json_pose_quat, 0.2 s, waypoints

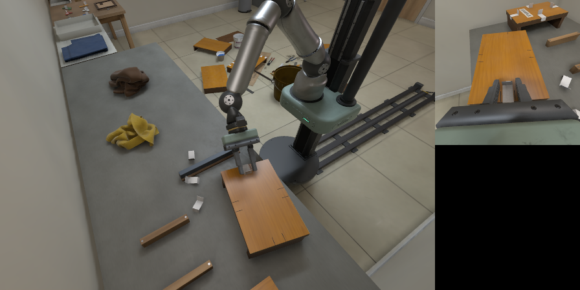R 606 276 912, 20 77 -60, 97 -24 0, 34. Base. Camera 867 578 1496, -30 -57 -76, -86 50 -4
{"arm": {"position": [0.606, 0.276, 0.912], "rotation": [0.274, -0.705, -0.551, -0.353], "gripper": 0.034}, "base": [0.000, 0.000, 0.000]}

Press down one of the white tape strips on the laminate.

{"arm": {"position": [0.602, 0.266, 0.915], "rotation": [0.249, -0.719, -0.566, -0.316]}}
